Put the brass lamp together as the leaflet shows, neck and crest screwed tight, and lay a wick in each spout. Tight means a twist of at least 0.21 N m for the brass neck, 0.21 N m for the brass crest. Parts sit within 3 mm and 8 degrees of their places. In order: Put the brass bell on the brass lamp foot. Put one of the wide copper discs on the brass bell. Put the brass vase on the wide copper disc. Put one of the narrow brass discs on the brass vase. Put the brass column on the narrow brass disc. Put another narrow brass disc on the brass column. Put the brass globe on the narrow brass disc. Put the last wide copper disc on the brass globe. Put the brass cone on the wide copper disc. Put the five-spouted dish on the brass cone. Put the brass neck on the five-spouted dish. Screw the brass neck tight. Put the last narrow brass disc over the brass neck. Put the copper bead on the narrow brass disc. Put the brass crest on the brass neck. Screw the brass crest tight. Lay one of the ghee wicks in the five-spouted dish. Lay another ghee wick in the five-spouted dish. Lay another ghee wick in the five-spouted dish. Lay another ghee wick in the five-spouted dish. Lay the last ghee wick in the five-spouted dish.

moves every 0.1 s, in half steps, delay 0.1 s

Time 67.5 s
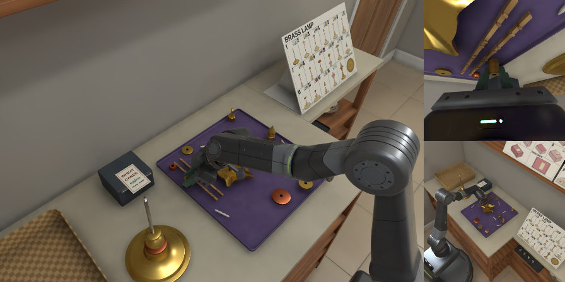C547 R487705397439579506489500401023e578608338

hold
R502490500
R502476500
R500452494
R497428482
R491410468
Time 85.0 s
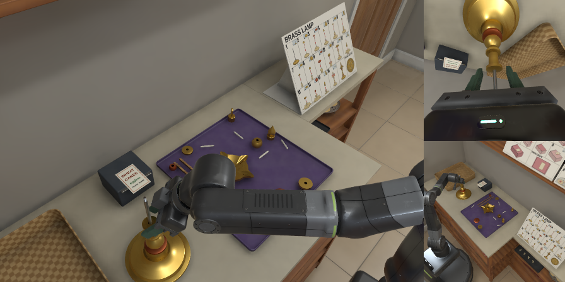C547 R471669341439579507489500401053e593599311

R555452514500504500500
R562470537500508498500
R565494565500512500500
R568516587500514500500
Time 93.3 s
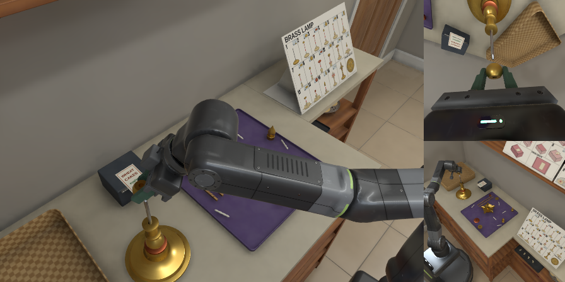C547 R470638341439579507489500401036e595598311

R504496502
hold
hold
R502510500
R502522500
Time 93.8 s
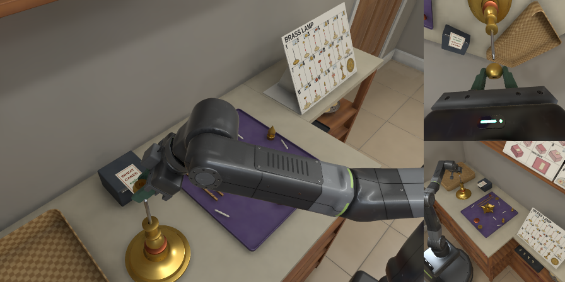C547 R470638341439579507489500401036e595598311

R502526500
R502524500
R502524500
R504526500
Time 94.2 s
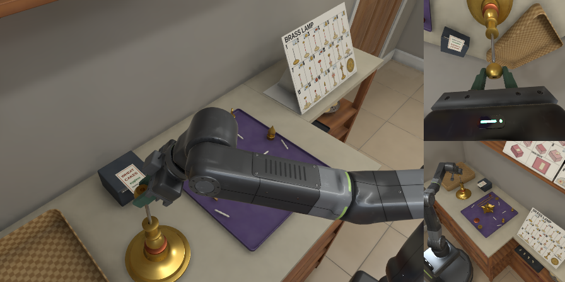C547 R470643341439579507489500401036e595598311

R504536500
R502550500
R502562500
R502566500
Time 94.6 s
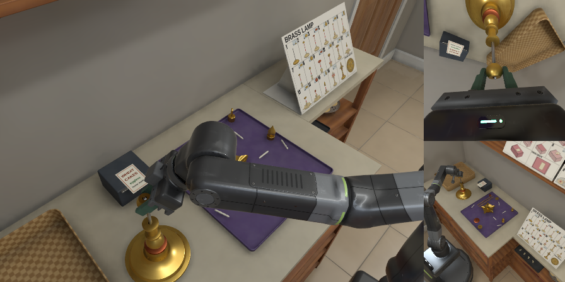C547 R470650341439579507489500401036e594598311

R502560500
R502548500
R502532500
R502520500
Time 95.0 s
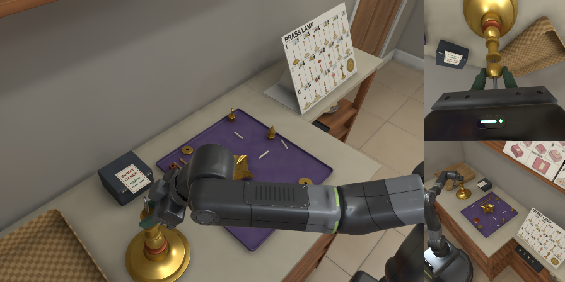C547 R470665341439579507489500401036e593599311

R502508500
R502502500
hold
hold
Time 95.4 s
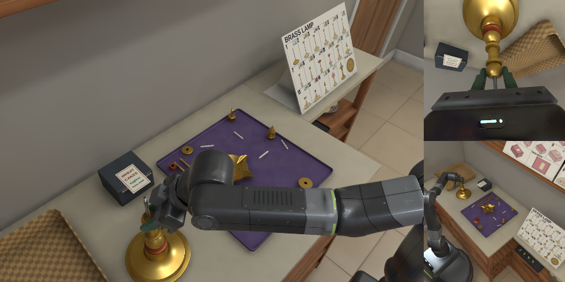C547 R470667341438578507489500401036e592599312

R502500500500500498517
hold
hold
hold
hold
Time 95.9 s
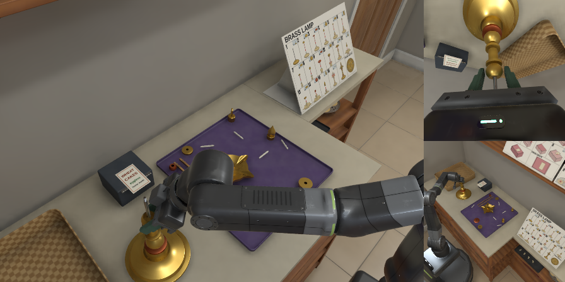C547 R470668341439579507489500401053e592599312

hold
R506492500
R514482499
R528468497
R542454498
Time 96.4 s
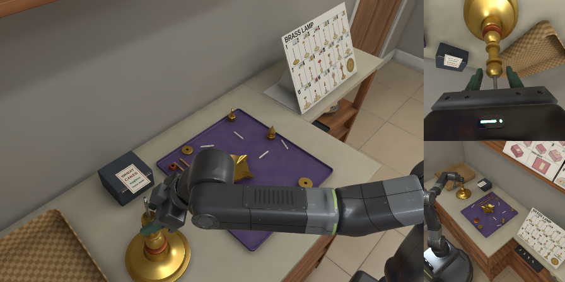C547 R471666341439579507489500401053e593599311

R556454505500500502525
R567470515
R579496530500502500500
R588522544
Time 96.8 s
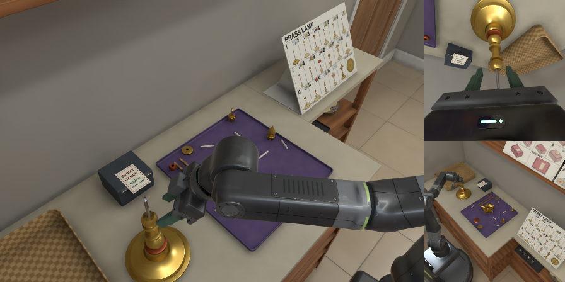C547 R482658342438578507489500401053e605596310

R594540552500502500500
R598548556500504500500
R597552558
R595552558500504498500
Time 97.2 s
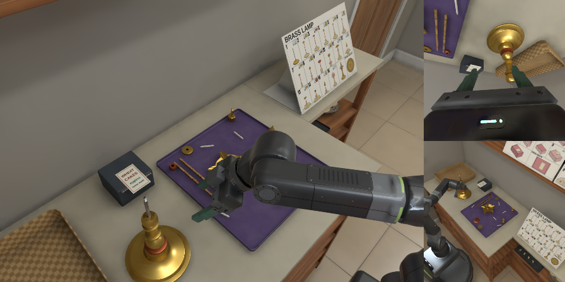C547 R501666353438578508487500401078e618595309

R595554558
R595554558502504498500
R595554558
R595554558500504498500
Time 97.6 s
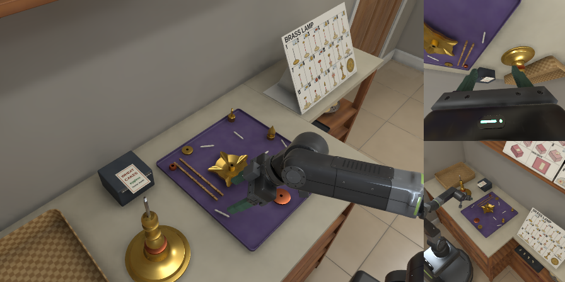C547 R522677365439578509485500401078e625595306

R593554558500504498500
R593554558500504498500
R590552556500504498500
R584548552
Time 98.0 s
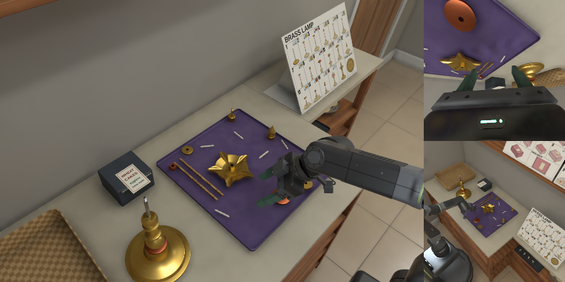C547 R542688377439579511483500402078e624595305

R566538541500502500500
R545526526500502500500
R523514515
R510504506
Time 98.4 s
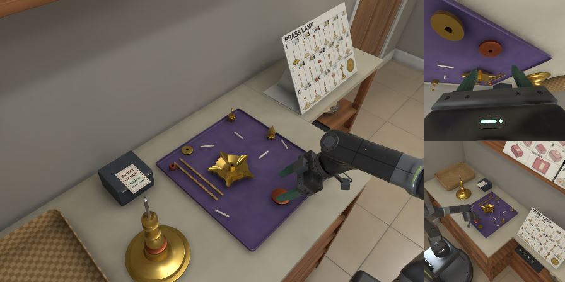C547 R556697386439578512481500402078e620595310

hold
hold
hold
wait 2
R498500498
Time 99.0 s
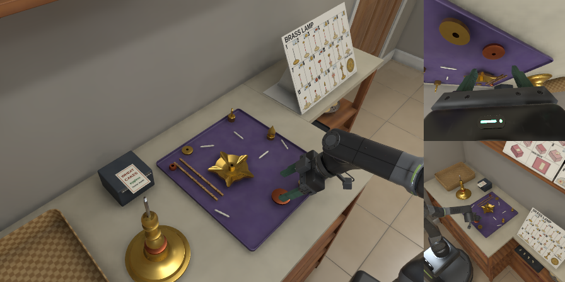C547 R557697387439579512481500402078e620595310

hold
R498502498
hold
hold
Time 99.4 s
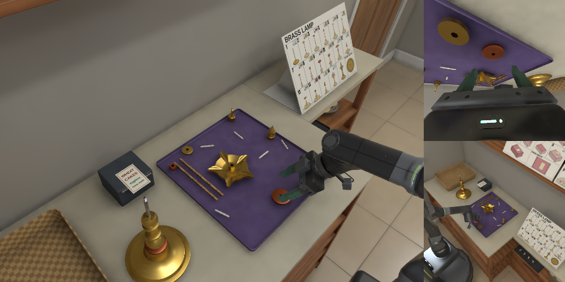C547 R557698387439579512481500402078e620595310

R500510500
R500524500
R500540500
R502548498
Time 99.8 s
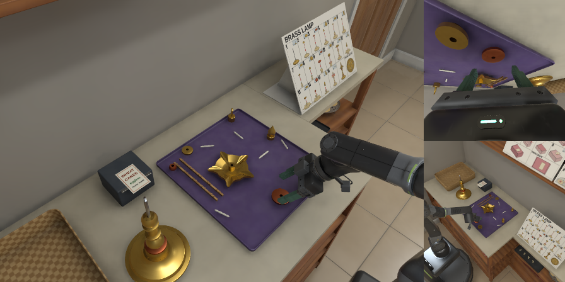C547 R557701387439579512481500402078e619595312

R502540498
R500526500
R500512500
hold
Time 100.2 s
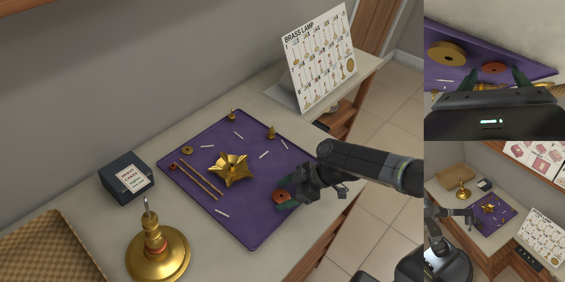C547 R557709387439579512481500402078e616595318

hold
R500500498500500500460
R500500498500500500460
R500500498500500500460
R500498500500500500460
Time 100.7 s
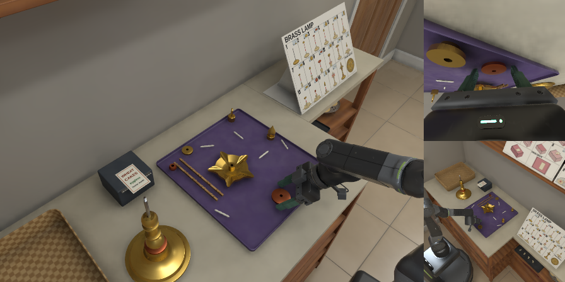C547 R557709387439579512481500402064e615595318

R500498500500500500460
R500498500500500500490
R500496498500500500490
R500484498500500500490
R498466498
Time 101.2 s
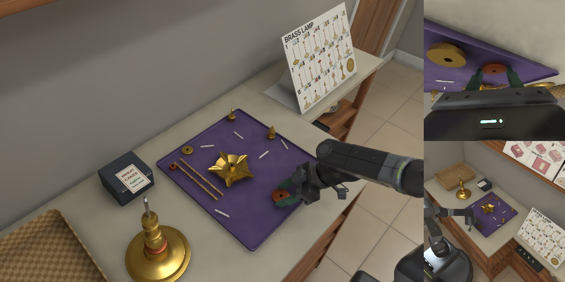C547 R557709387439579512481500402054e616595318

R486440491
R469420483
R447412472502498500500
R430416465
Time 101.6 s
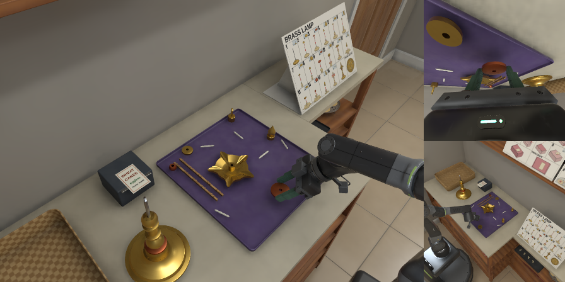C547 R554697385440579512481500402054e620595310

R418420456500496500500
R410420452
R406422452500496502500
R406422452
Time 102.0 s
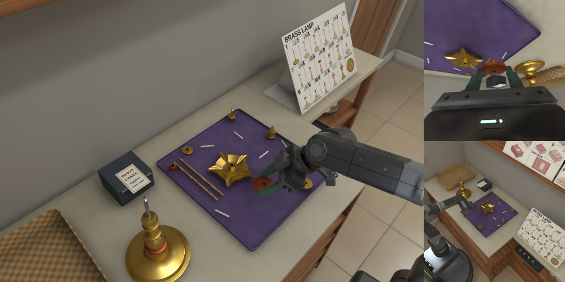C547 R537680376440579511483501402054e626595304

R406422450498496502500
R406422450
R406424452500496502500
R404424450500496502500
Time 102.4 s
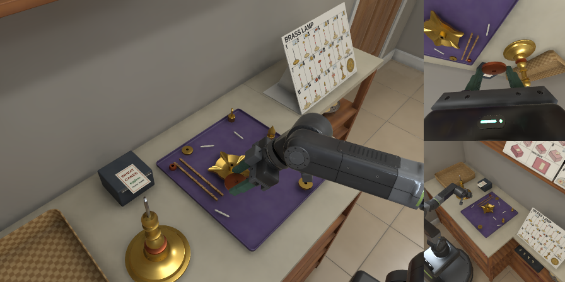C547 R517664366440579509485500401054e625595306

R404424450500496502500
R404424450
R402430450500496502500
R400440447
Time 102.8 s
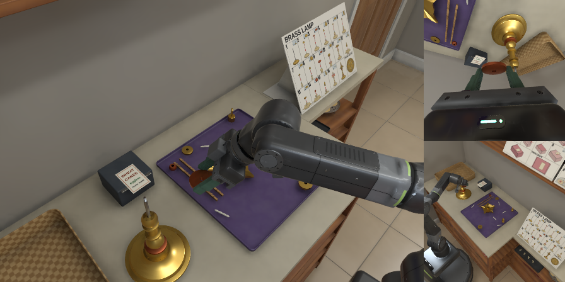C547 R497648355439579508487500401054e615595310

R402456448
R408472452500498500500
R432486465
R459496478
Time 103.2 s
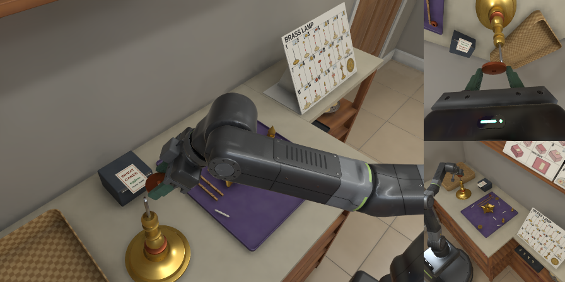C547 R476638344439579507489500401054e599597311

R484498489
hold
R504496500500500502500
hold
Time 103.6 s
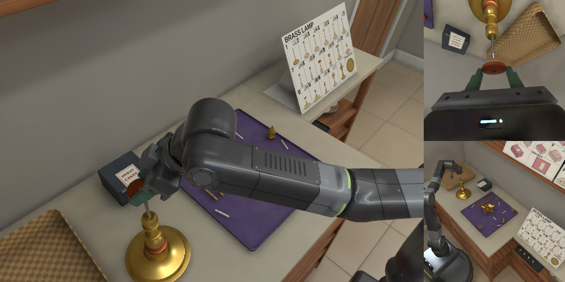C547 R469638341439579507489500401054e594598311

hold
R502498500
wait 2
R504496502
hold
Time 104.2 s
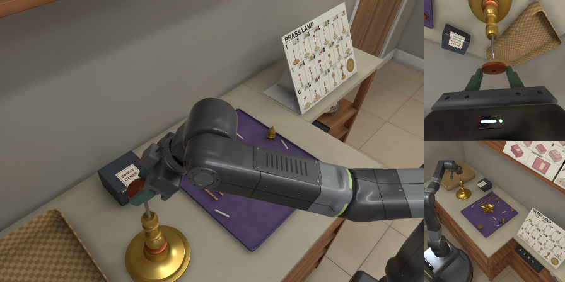C547 R470638341439579507489500401054e594598311

hold
hold
R504512498
R506526498
R504530498
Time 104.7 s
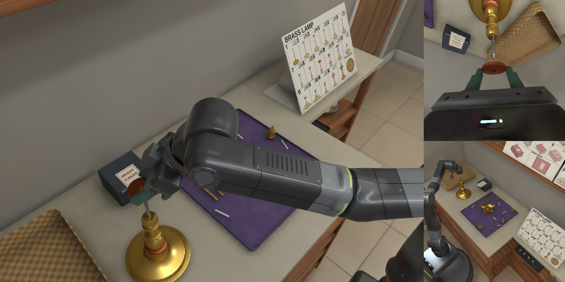C547 R470638342439579507489500401054e595598311

R504528500
R504526500
R504528500
R502538500
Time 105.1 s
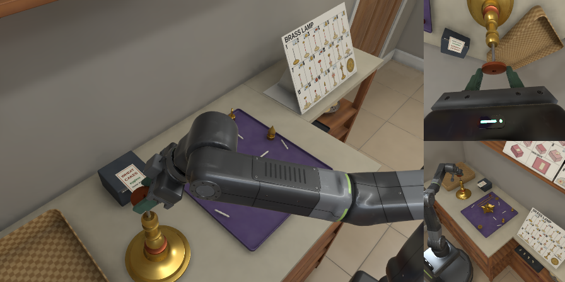C547 R470645341439579507489500401054e595598311

R502550500
R502554500
R504550500
R502536500
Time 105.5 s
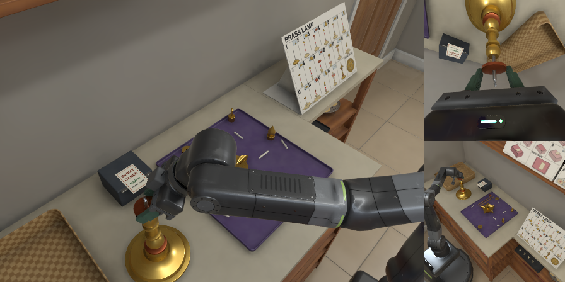C547 R470655341439579507489500401054e594598311

R502522500
R504508500
R504502500
hold
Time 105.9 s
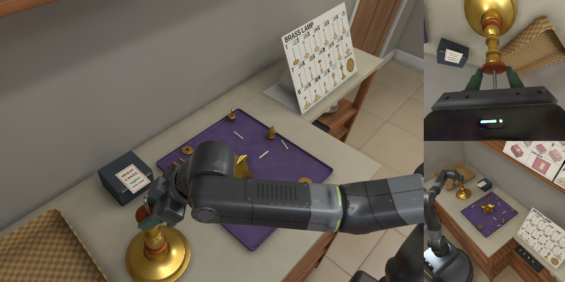C547 R470661341439579507489500401054e594598311

hold
R502500500500500498517
hold
R502500500500500500500
hold
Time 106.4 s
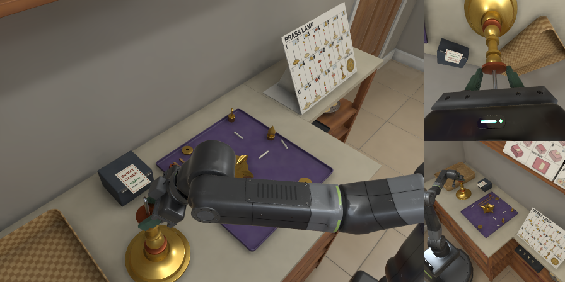C547 R470661341439579507489500401054e594598311

hold
hold
R506492500
R514480499
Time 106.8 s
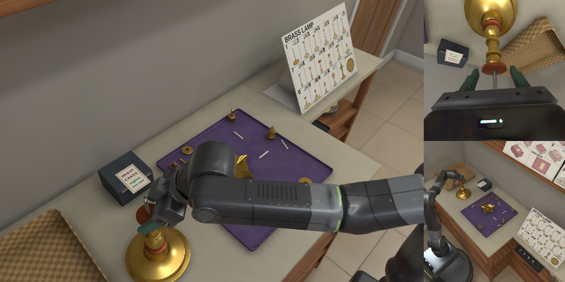C547 R470662341439579507489500401071e594598311

R528464497
R544452498
R562456507500502500493
R577474519
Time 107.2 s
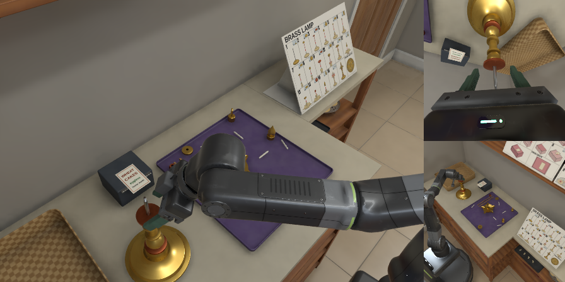C547 R476655341439579507489500401071e600597311

R588500536500504500500
R598524550500508500500
R603540559500508500500
R605548561500508498500
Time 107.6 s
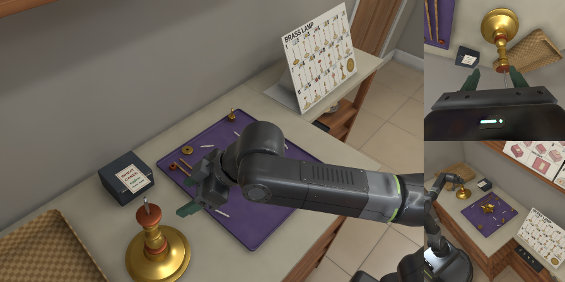C547 R494654348439578509486500401064e615595309

R603552561500508498500
R603552561500508498500
R603552563500510498500
R603550563500510500500
